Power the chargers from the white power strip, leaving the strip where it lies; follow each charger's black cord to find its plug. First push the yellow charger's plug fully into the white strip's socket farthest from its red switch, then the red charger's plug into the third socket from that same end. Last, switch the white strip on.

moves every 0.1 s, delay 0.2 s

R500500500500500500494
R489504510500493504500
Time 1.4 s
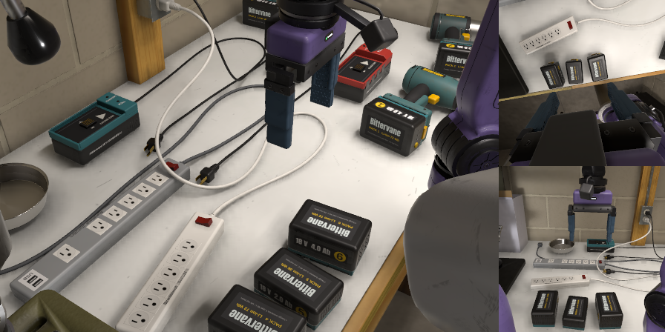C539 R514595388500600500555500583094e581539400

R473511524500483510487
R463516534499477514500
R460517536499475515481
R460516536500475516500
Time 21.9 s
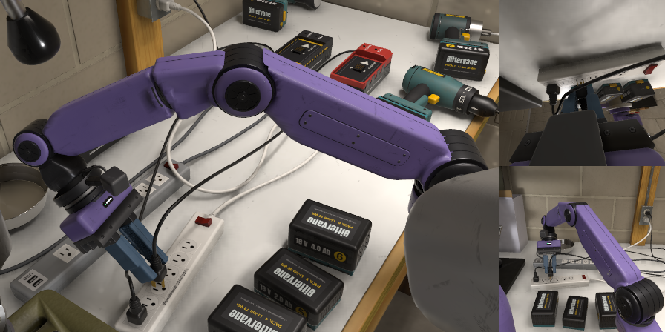C539 R467647375559577475540500592021e497581388

R500499499
hold
hold
hold
R500504500
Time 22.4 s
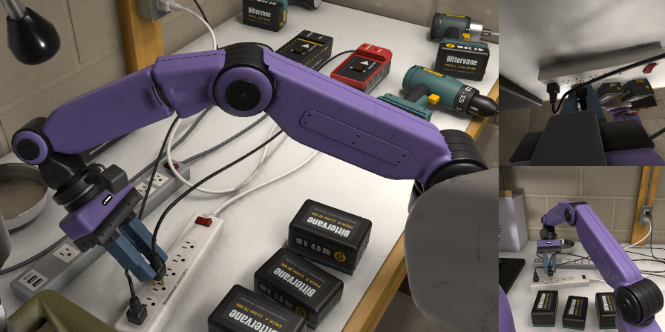C539 R467646375559577475539500592021e497580388

R500508499
R499509500
R499509500
R500508501
R500507500
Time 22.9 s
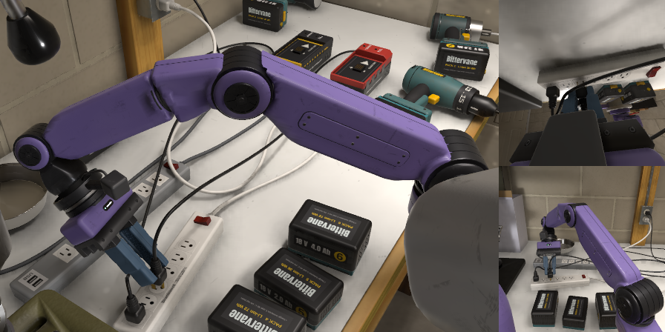C539 R467649374559577475539500592021e496582388

R501507500
R502508501
R501510501
R501512501
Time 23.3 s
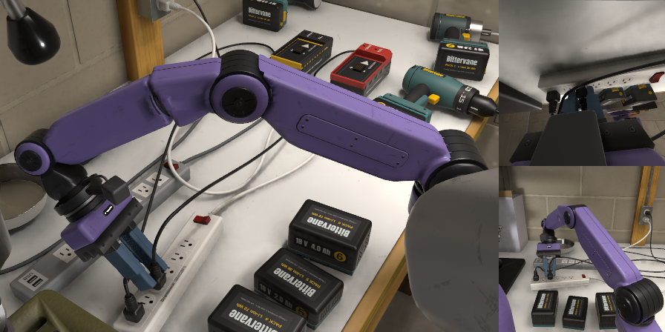C539 R467651374559577474539501592021e496583388

hold
hold
R500512501
R501513501
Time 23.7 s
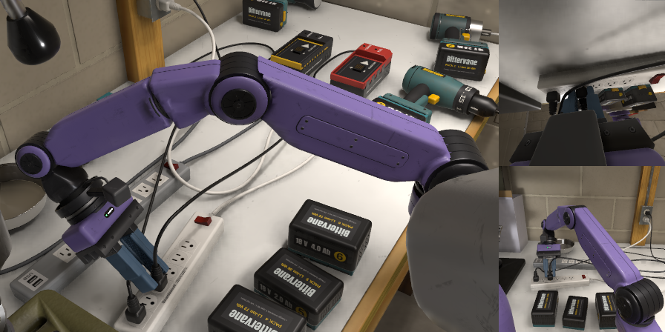C539 R467651374559576474538502592021e496583388

hold
R500514502
hold
hold
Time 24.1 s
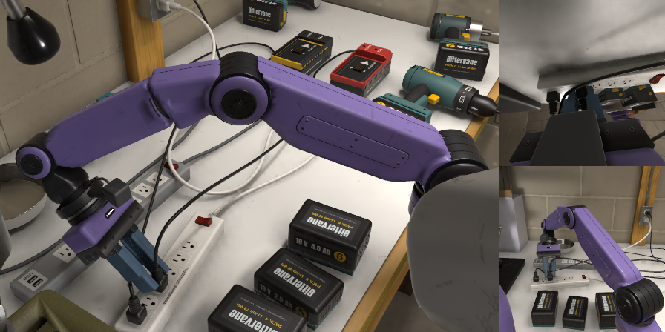C539 R467652374560576474538502593021e496583388

hold
R499513501503503501500
R499514502504504501512
hold
R499514502503503501500
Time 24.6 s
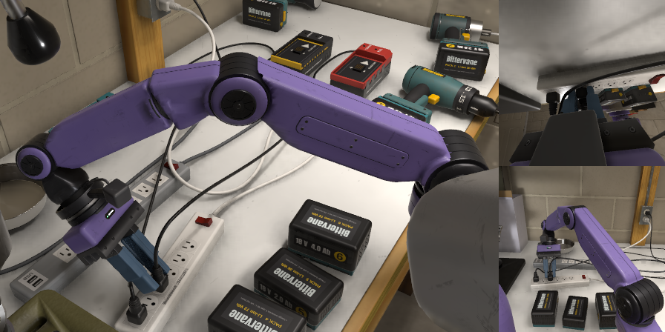C539 R467652374560576474538501592021e496583388

hold
hold
R500499499500500500495
hold
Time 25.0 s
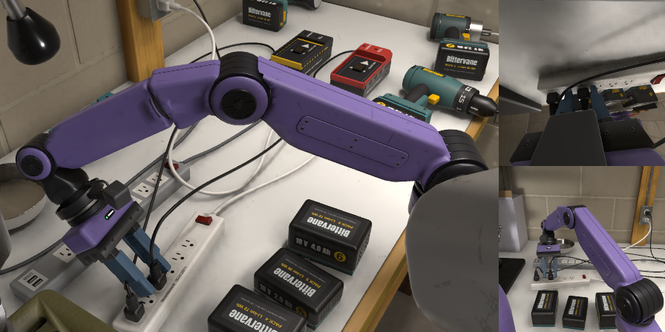C539 R467652374559577475539500592033e496583388

hold
hold
R501502500
hold
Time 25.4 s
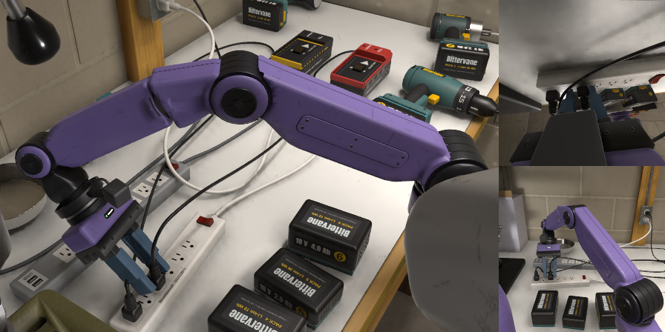C539 R467652374559577475538501592028e496583387

hold
hold
hold
R498491502503504504505
R494478504506507510500
